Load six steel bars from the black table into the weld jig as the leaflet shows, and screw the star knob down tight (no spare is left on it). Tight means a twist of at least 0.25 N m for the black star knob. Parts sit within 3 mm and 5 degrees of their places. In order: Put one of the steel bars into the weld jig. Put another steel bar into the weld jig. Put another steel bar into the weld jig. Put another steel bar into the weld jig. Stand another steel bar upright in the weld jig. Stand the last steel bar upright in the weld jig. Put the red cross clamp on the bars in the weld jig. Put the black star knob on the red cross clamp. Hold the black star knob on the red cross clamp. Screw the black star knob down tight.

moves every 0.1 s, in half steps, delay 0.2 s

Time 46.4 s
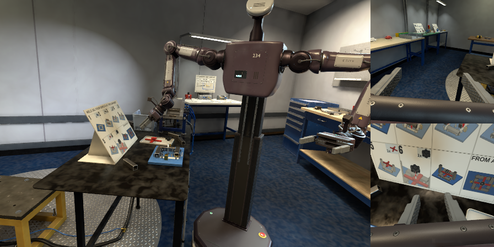C513 R438580550431569476469502595044e478462602 L624553425410507457458504590110e702476467

R468484514
R493494504500500502500
hold
R502498501
B500500499
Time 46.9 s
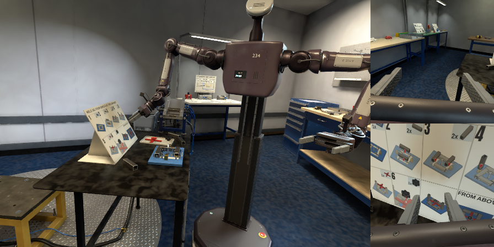C513 R423574555427561470462500593044e479459602 L623553425410507457458505590110e702476467

B502503494
B505509486
B509515476
B513521466
L505502495 B517526458
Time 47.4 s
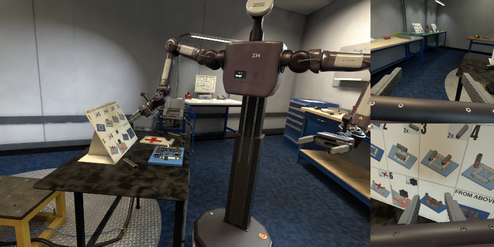C513 R423574557426561472465500594044e481459603 L621553424409507459459505591110e701476463

B520530450
B523534442
B526537436
B528540431
B530543426
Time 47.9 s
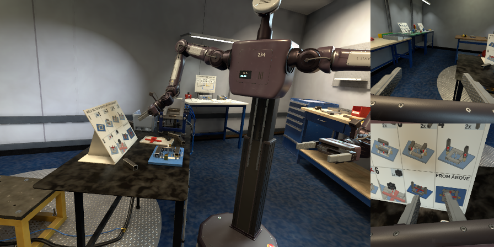C513 R435573570422561485481500598044e499459606 L607553405403507475476505597110e692476430

B531545423
B533546421
B533546421
B533546420
B532545422
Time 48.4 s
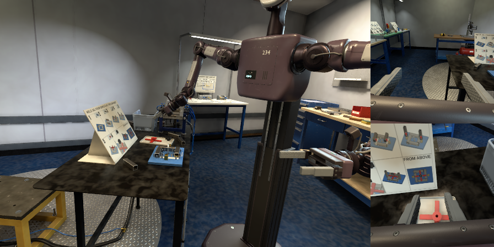C513 R457573588421561508510500600044e529459604 L576553381400507504504504600110e664476382

B530543425
B528540430
B526538435
B524535441
B521531447
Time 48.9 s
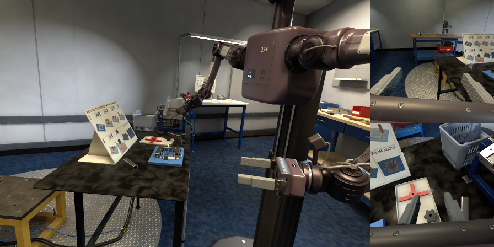C513 R485573599427561530538500593044e558459594 L538553366406507532533504594110e623476342

B517526455
B514521464
B510516473
B506511482
B503505492
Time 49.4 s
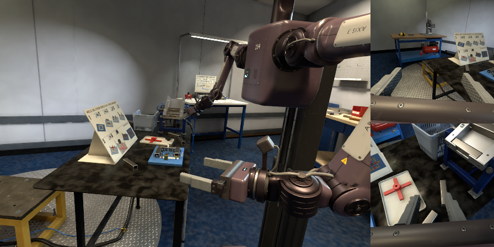C513 R503573602434561544555500584044e574459583 L512553363413507550550504586110e591476323

hold
hold
hold
hold
hold
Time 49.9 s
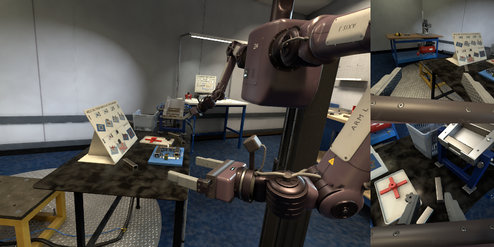C513 R507573602435561546558500582044e577459581 L508553363415507552553504585110e585476320

hold
hold
hold
R486514501500506500500
R469532501498516499500
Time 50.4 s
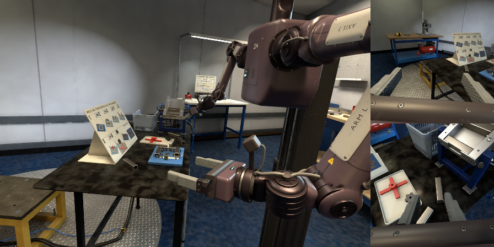C513 R507574602435561546558500582044e577459581 L507553363415507552553504585110e585476320

R455546509495532497500
R453550509495548495500
R479546482493554496500
R507542453493552496500
R527538432495546495500
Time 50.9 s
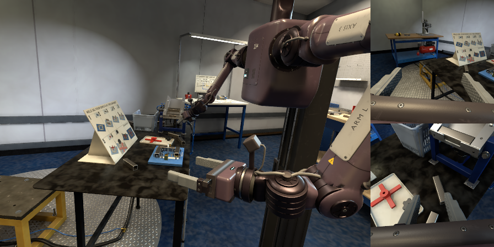C513 R498583604448564557575501566044e575472583 L507553363415507552553504585110e585476320

R540534419497538497500
R539530423500528498500
R527526440500516498500
R516520463500508498500
R509510486
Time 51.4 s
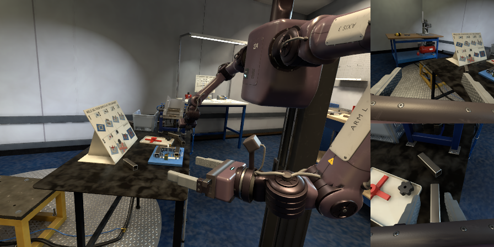C513 R504593586475568569594501533044e567493580 L507553363415507552553504585110e585476320

hold
hold
hold
R497512515
R493526530
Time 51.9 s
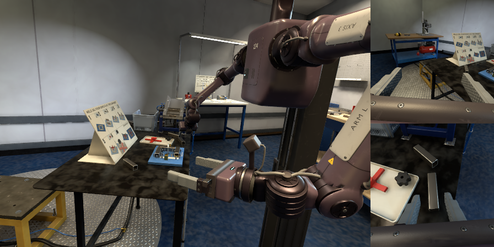C513 R506596581478568570595500530044e565498578 L507553363415507552553504585110e585476320

R489538542
R490544544498500500500
R494540528
R500534508
R502520500
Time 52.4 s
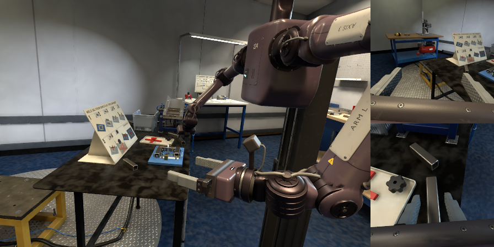C513 R503605590479568570596500530044e564499578 L507553363415507552553504585110e585476320

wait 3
R502498500500500500460
R502498500500500500460
R502500500500500500460
hold
hold
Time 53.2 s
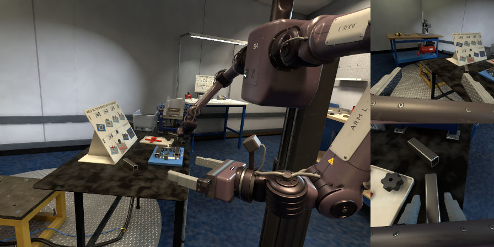C513 R503609590478568570595500530044e563501577 L507553363415507552553504585110e585476320

R502498500500500500464
hold
hold
R500494502
R500474502
R500450500
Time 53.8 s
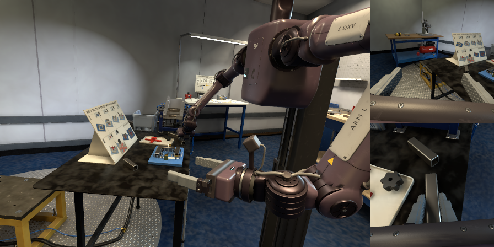C513 R503609590478568570595500530025e563501577 L507553363415507552553504585110e585476320

R495424495500496502500
R483406488500492500500
R465400473500482500500
R448404455502470500500
R439420432502458501500
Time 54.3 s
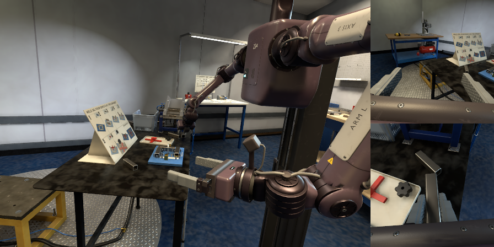C513 R501594589476569568594500533025e566493580 L507553364415507552553505585110e585476320

R437438414500450502500
R447458395500444500500
R458474383500440500500
R474490375500442502500
R488504371499444502500
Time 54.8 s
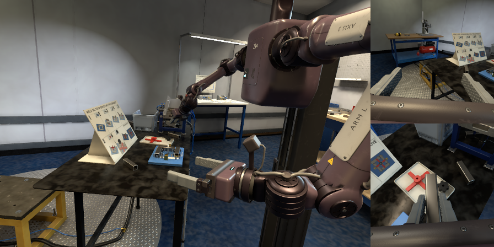C513 R485575569451569554573499568025e569484582 L507553363415507552553504585110e585476320

R503516372498446500500
R514526376500450500500
R523536381500454502500
R532546390499460502500
R534556408499468502500e480564478
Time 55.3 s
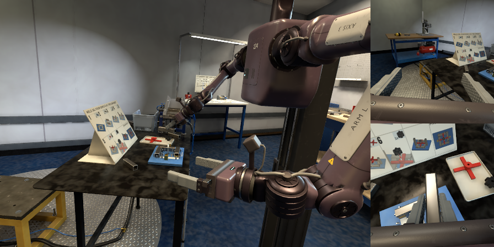C513 R483577534431569522530500595025e568489581 L507553363415507552553504585110e585476320

R531564429500476500500
R517560461500486500500
R509550488
R506528499
hold
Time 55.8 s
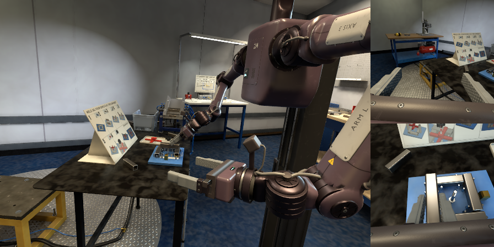C513 R489592512427569503504500600025e564505575 L507553363415507552553504585110e585476320

hold
hold
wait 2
R501498504
R499498504
hold
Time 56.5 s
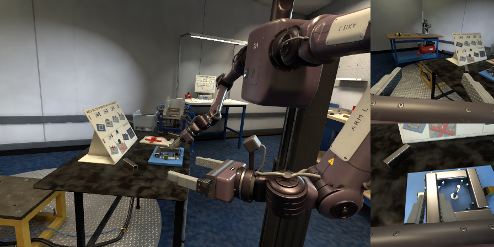C513 R490596512427569502503500600025e564508574 L507553363415507552553504585110e585476320

hold
hold
R502500501
R504504501500498502500
R504508501
R504510499
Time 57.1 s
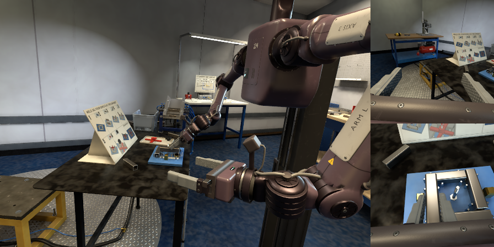C513 R489596513427569502503500600025e564507574 L507553363415507552553504585110e585476320

R504510499
R504510499
R502508501
R502508501
R502510501
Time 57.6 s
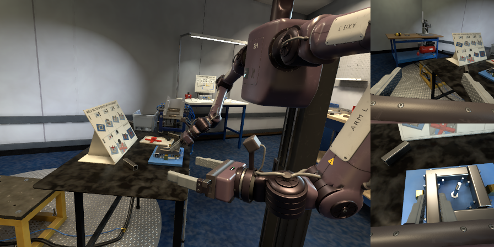C513 R490599512427568502503500600025e563509573 L507553363415507552553504585110e585476320

R502510500
R502508500
R504510501
R504510501
R504510501
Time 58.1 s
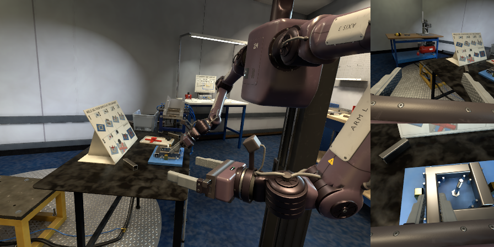C513 R490602512427568502503500600025e563511572 L507553363415507552553504585110e585476320

R504510501
R504508501
hold
R504502501
hold
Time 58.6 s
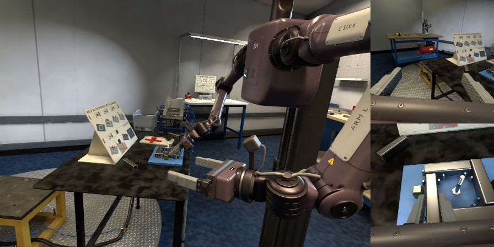C513 R490605512427568502503500600025e563513571 L507553363415507552553504585110e585476320

hold
R502498501500500500500
hold
hold
hold
R502500501500500500519
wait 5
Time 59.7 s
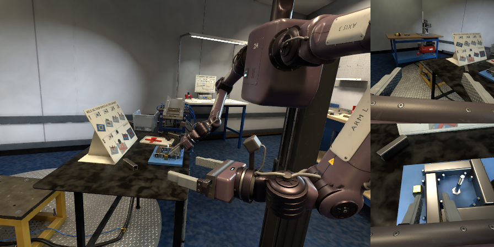C513 R490605512427568502503500600042e563513571 L507553363415507552553504585110e585476320

R500494502
R500472502
R501448506
R504426524500504502500
R503414549500510502500
R506424579501516504500
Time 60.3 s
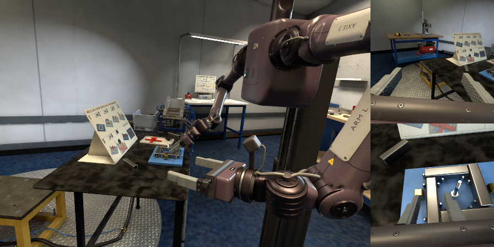C513 R490599513427568502503500600044e564509574 L507553363415507552553504585110e585476320

R506440605501520504500
R508460621501522504500
R510476629501524504500
R510488629501524504500
R510496629501524504500
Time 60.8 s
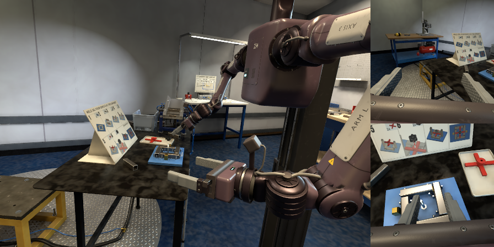C513 R491581536426566514518499598044e571487582 L507553363415507552553504585110e585476320

R510504629501524504500
R510510629501522504500
R510518629503522503500
R511524627503522503500
R512532622501520504500
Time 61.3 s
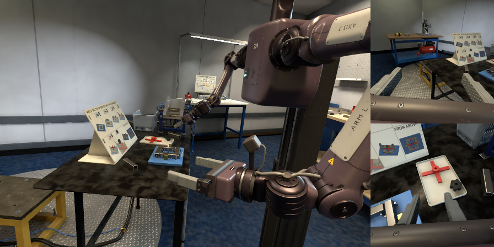C513 R493581572429563531539500592044e575473583 L507553363415507552553504585110e585476320

R512538619500516502500
R511544608500514502500
R510546594500512502500
R507542572
R505534548502504500500
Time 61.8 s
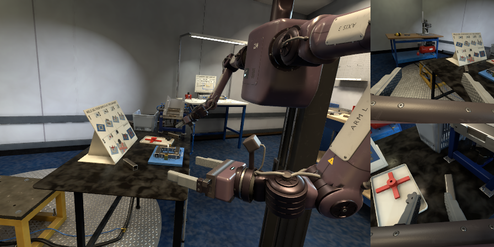C513 R496591605433561543555500584044e574478583 L507553363415507552553504585110e585476320

R505518521
R503504503
hold
hold
hold
